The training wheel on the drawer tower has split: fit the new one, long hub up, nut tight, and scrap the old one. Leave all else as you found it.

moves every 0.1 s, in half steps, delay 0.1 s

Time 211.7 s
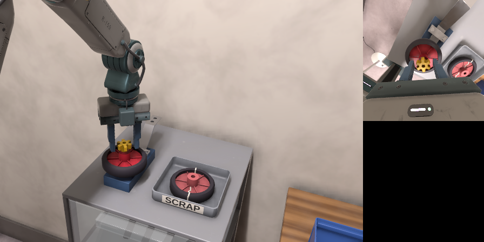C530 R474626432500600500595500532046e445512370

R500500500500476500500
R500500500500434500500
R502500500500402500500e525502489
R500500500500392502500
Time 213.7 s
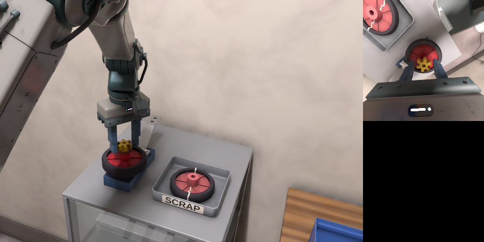C530 R474626432500600500425500434046e468518360

R500500498500392500500
R500500500500392500500
R500500500500392500500e547530485
R500502500500392502500
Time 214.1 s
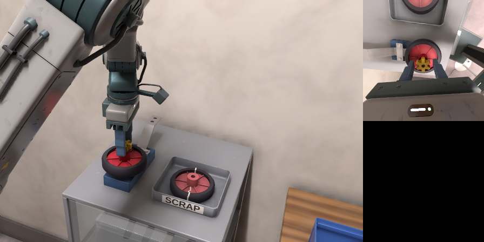C530 R474626431500600500496500400046e477522357

R500502500500392502500
R500500500502392500500
R500498500502416500500
R502500500500458500500
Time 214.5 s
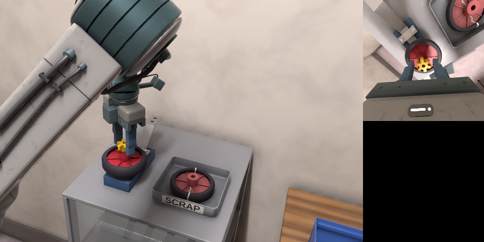C530 R474627431500600500567500426046e487529354

hold
hold
R498500500500500500483
hold
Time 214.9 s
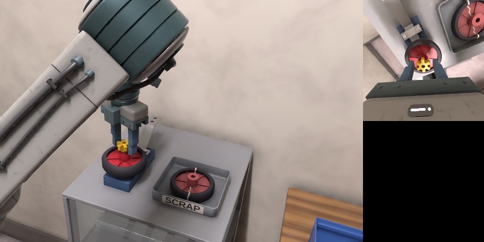C530 R474627431500600500575500434046e489531353

hold
hold
R500500498500526500500
R500500498500568500493
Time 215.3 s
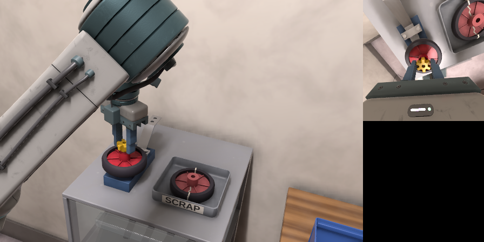C530 R474627432500600500574500433034e489530353

R500500498500598500504
R500500500498608500500e459470512
R500500500498610500500
R500500500500610500500
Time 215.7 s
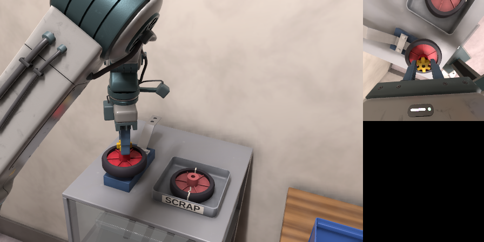C530 R474627432500600500513500401034e481525355

R500500500498608500500
R500500500498608500500
R500500500498608498500e465482514
R500500500498610500500
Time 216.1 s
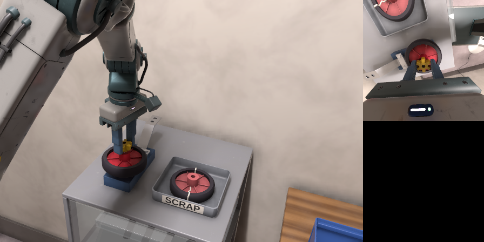C530 R474627431500600500437500422034e472519358

R500500500498610500500
R500500500498608500500
R500500500498608500500
R500500500498608500500
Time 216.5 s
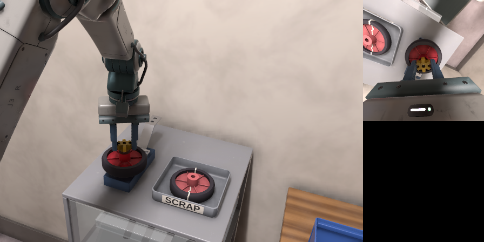C530 R474627431500600500400500491034e464516361

R500500500498610500500
R500500500498610500500e479494511
R500500500500608500500
R502500500500608500500
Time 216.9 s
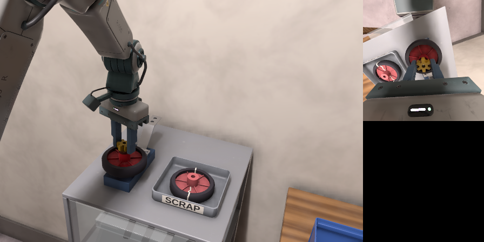C530 R474627431500600500425500566034e458514364

R502500500498608500500
R502500500498610498500
R502500500498610498500
R502500500498608500500
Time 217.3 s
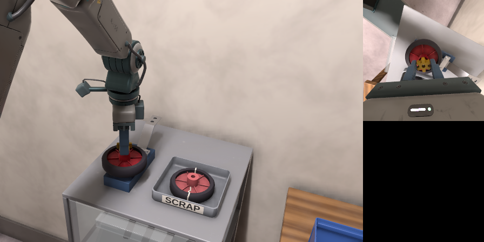C530 R474627432500600500496500600034e453513366

R502500500498608500500e484500509
R502500500498608498500
R502500500498610498500
R502500500498610500500
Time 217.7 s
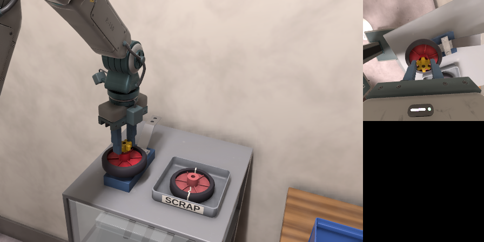C530 R474627432500600501569500573034e448513368

R502500500498584500500
R502500500498542500500
hold
hold
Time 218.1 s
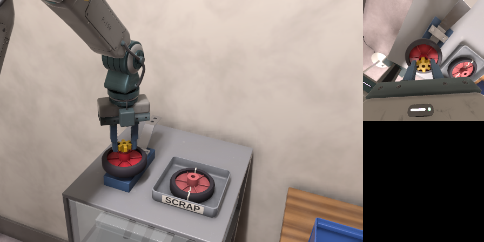C530 R474627432500600501595500531034e445513370

R502500500498498500512
hold
hold
hold
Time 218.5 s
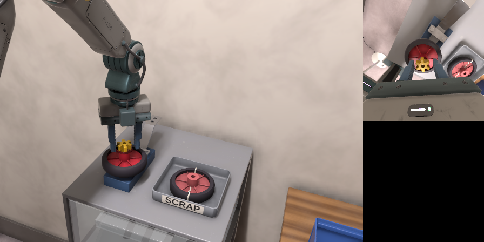C530 R474627432500600500595500531046e445513370

R498500498500492500500
R498500498500456500500
R500500500500414500500
R502500500500394500500e525500489
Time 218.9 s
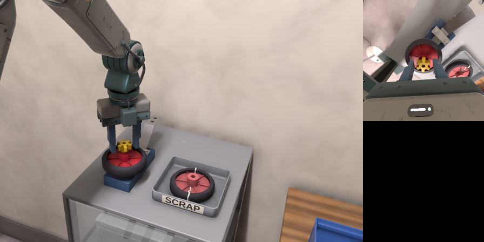C530 R474627432500600500586500551046e446513370

R500500500500392502500
R500498500500392502500
R500500500500390502500
R500500500500390500500
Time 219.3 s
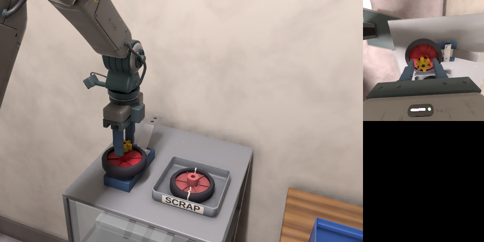C530 R474627432500600500512500599046e452513367

R500500500502392500500
R498500500500392502500
R500500500500392502500
R502500500500392500500e529508486
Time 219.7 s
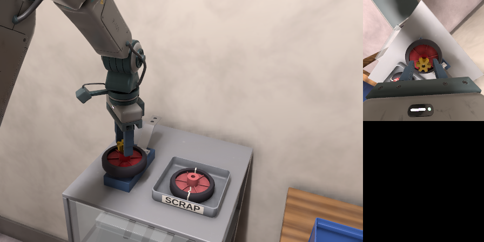C530 R474627432500600500445500584046e455513366

R500500498500392500500
R500500498500390502500
R500500500500390502500
R500500502500392500500
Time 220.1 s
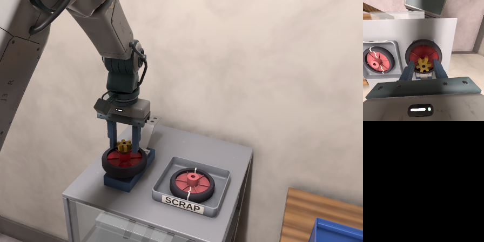C530 R474627431500600500402500518046e461515363

R500500500500392500500
R500500500500392500500e537514484
R500500500502392502500
R500500500500392502500
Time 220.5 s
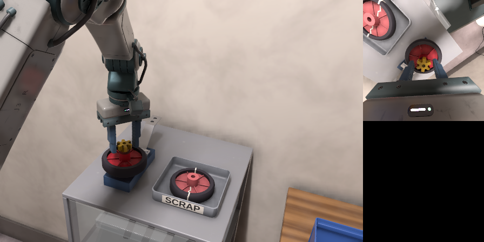C530 R474627432500600500419500442046e467517360

R500500500500390500500
R500500500502390500500
R500502498500392500500
R500500500500392500500e547530485
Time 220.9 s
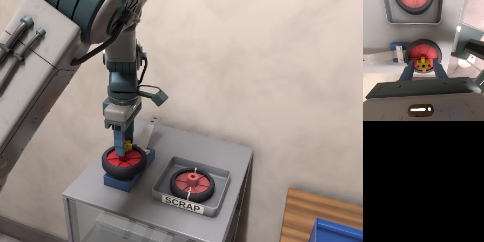C530 R474627431500600500486500401046e475521357

R500500502500392500500
R502500500500392502500
R500500498500398502500
R500500500502436500500
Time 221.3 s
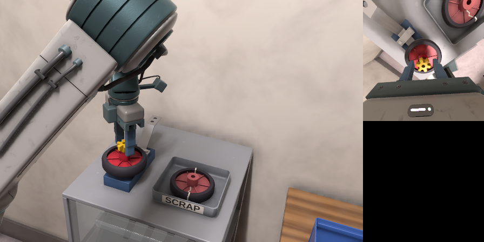C530 R474627432500600500561500421046e485528354

hold
R498500500500498500500
R498500500500500500483
hold
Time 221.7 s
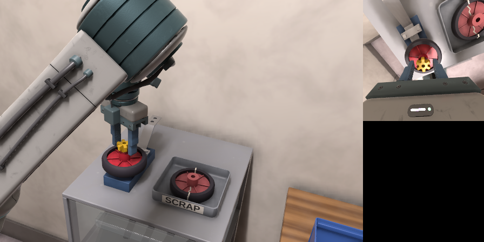C530 R474627431500600500575500434041e488530353

hold
hold
R500500500500508500500
R500500500500546500493
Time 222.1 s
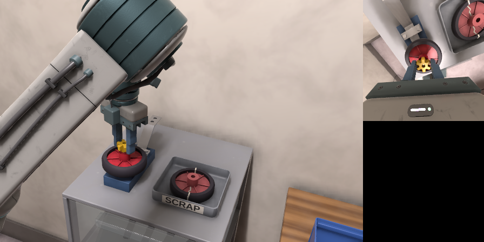C530 R474627432500600500574500432034e488530353

R500500500500586500504
R500500500498604500500e463470512
R500500500498608500500
R500500500500608500500
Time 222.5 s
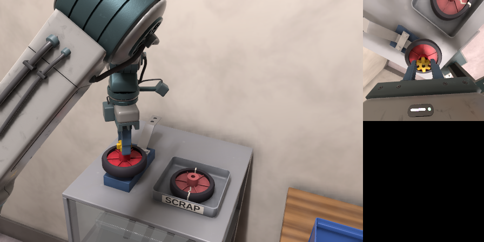C530 R474627432500600500522500403034e482526355

R500500500500608500500
R500500500498610500500
R500500500498610500500e463482514
R500500500500608500500
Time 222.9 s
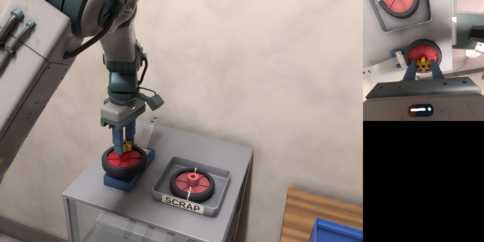C530 R474627431500600500437500422034e471519359

R500500500498608500500
R500500500498608500500
R500500500498608500500
R500500500498610500500
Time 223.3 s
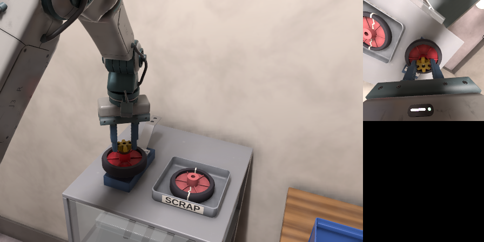C530 R474627431500600500402500481034e465516361

R500500500498610500500e477492511
R500500500498608500500
R500500500498608500500
R500500500498610500500
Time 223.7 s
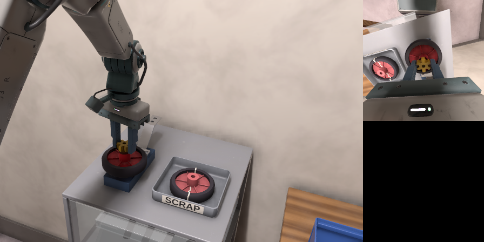C530 R474627432500600500418500558034e459514364

R502500500498610500500
R502500500498608498500
R502500500498608498500
R502500500498608498500e482498509
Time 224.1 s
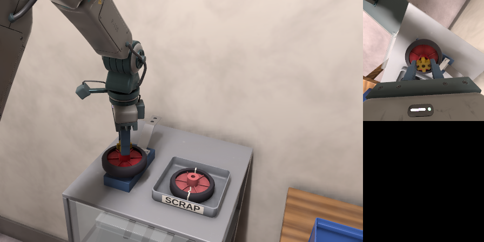C530 R474627432500600500485500599034e453513366

R502500500498608498500
R502500500498610498500
R502500500498610498500
R502500500498608500500
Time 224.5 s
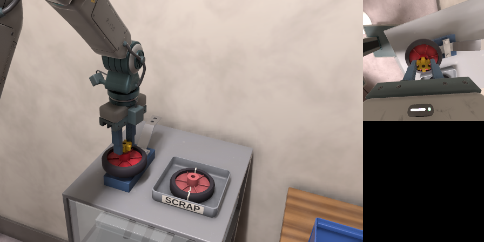C530 R474627432500600500562500579034e449513368

R502500500498600500500
R502500500498564500500
R500500500498524500500
hold
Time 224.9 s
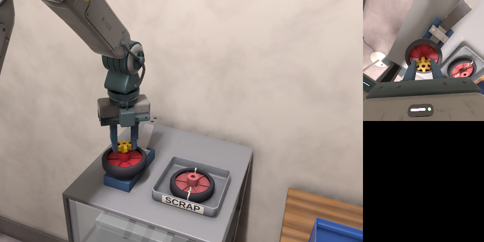C530 R474627432500600500595500532034e445513370

R502500500500500500500
hold
hold
R502500500500500500512
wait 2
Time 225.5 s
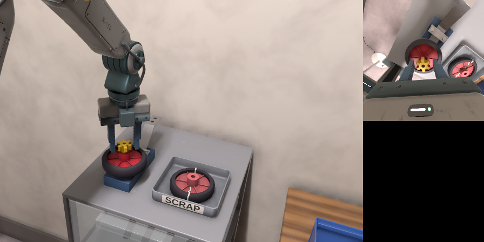C530 R474627432500600500595500531046e445513370

hold
R498500500500492500500
R500500500500454500500
R500500500500414500500
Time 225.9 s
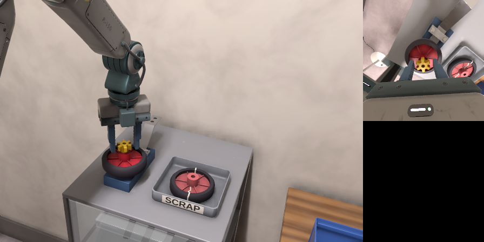C530 R474627432500600500590500544046e446513370

R500500498500396500500e525502489
R500500498500392500500
R500500500500392502500
R498500500500390502500
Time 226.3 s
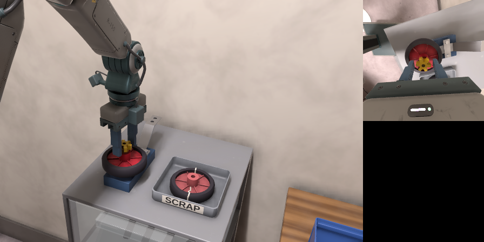C530 R474627432500600500532500595046e450513368

R500500500500390500500
R500500500500392500500
R500500500500392500500
R500500500500392502500
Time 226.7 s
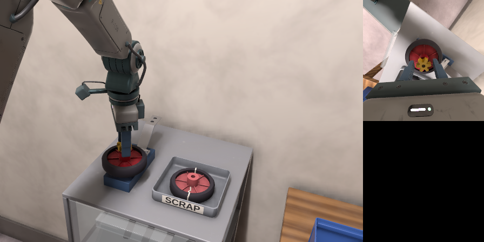C530 R474627432500600500463500593046e453513366

R500500500500392502500e531506486
R500500500500390500500
R502500500500390500500
R500500500500392500500
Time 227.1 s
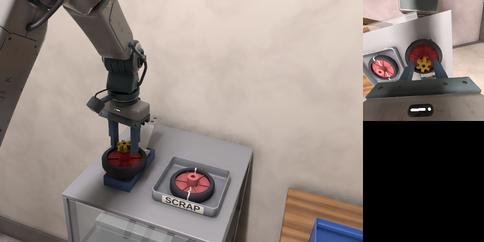C530 R474627432500600500407500537046e459515364

R500500500500392502500
R500500500500392502500e535512484
R500500500502392500500
R500500500502392500500
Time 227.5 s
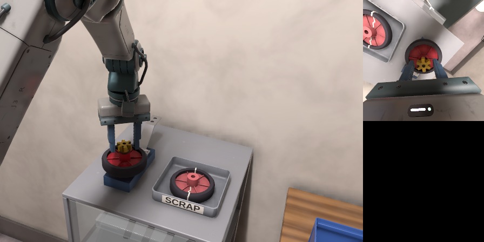C530 R474627432500600500413500451046e467517360

R500500500500390500500
R500500500500390500500e545522485
R500500498500392500500
R500500498500392502500
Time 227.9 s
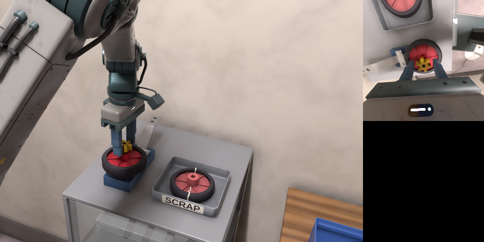C530 R474627431500600500476500403046e476521357

R500500500500392500500
R500500500500392500500
R500500500500392500500
R500500500500398502500e545538487
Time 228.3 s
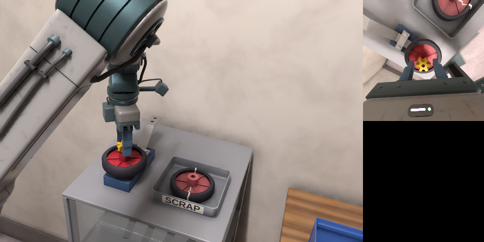C530 R474627431500600500544500410046e483526355

R500500500500436500500
hold
R498500500500496500500
R500502500500500502483
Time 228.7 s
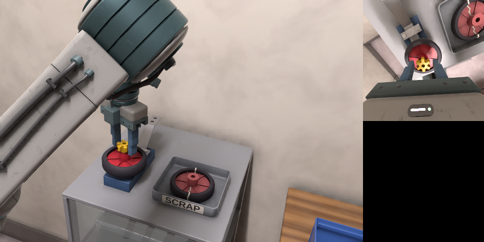C530 R474627431501600500575499434046e488530353

hold
hold
hold
R500500500500508500500
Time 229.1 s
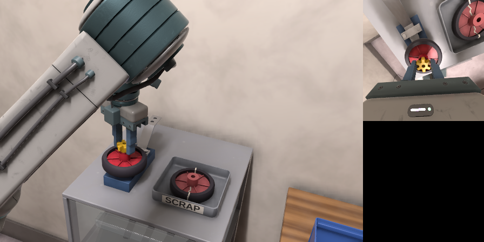C530 R474627431500600500575500434034e489531353

R500500500500546500493
R500500500500586498504
R500500500500604498500
R500500500500608500500e459470512
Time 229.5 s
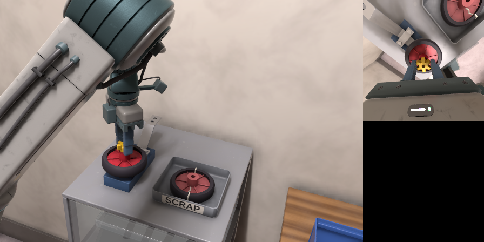C530 R474627431500600500541500409034e485527354

R500500500500608500500
R500500500498608498500
R500500500498610498500
R500500500498610500500
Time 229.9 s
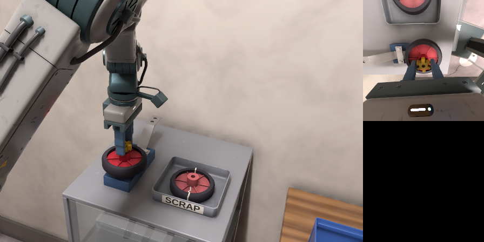C530 R474627432500600500463500407034e475521357

R500500500498608500500e467484514
R500500500498608500500
R500500500498608500500
R500500500498608500500
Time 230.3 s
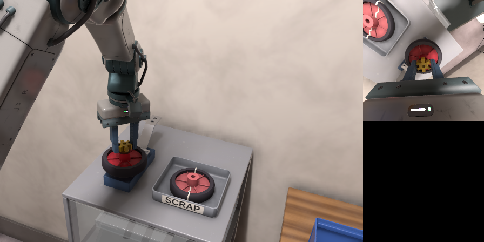C530 R474627432500600501407500462034e467517360

R500500500498610500500
R500500500498610500500
R500500500498608500500e479494511
R500500500498608500500
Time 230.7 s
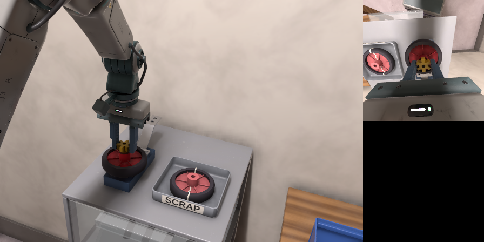C530 R474627432500600500409500541034e460515363

R500500500498610500500
R500500500500610500500
R502500500500608500500
R502500500498608498500
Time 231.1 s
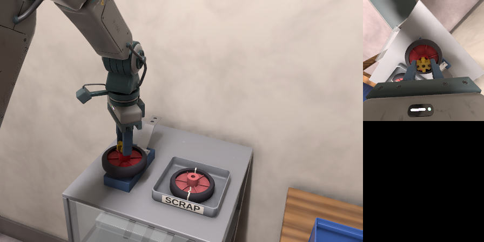C530 R474627432500600500466499594034e455513366

R500500500498608498500
R500500500498608500500e482500507
R500500500498610500500
R502500500498610498500
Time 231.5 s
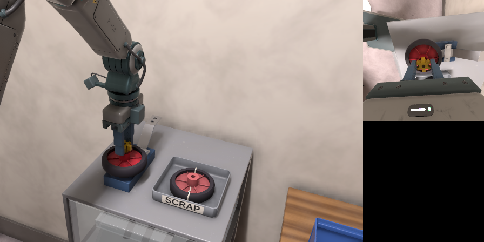C530 R474627432500600501553500585034e449513368

R502500500498608498500
R502500500498602500500
R502498500500564500500
R500498500500524500500
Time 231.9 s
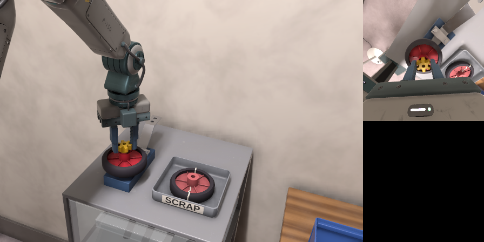C530 R474627432500600500594500533034e445513370

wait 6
R502496500
hold
hold
R502496500498500500512
hold
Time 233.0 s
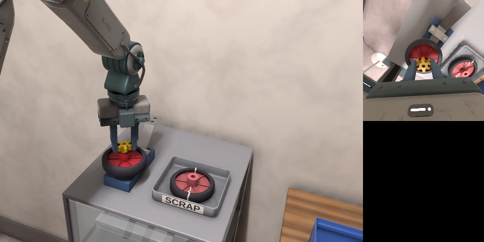C530 R474627432500600500595500531034e445513370

hold
hold
R498502500500476500500
R498502500500432500500
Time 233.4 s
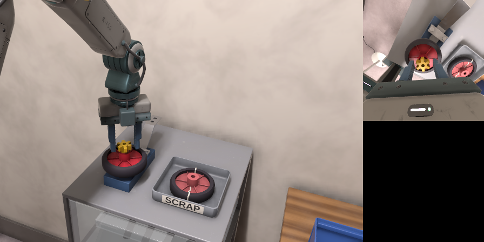C530 R474627432500600500595500531046e445513370

R500500498500402502500e523500489
R502500498500392502500
R502500500502392500500
R498500500502392500500
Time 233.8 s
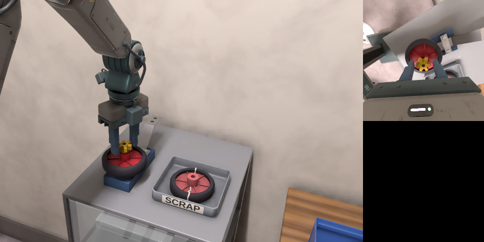C530 R474627431500600500559500581046e449513369

R498500500500392502500
R502500500500390502500
R502500500500390500500e527504488
R500500500500392500500
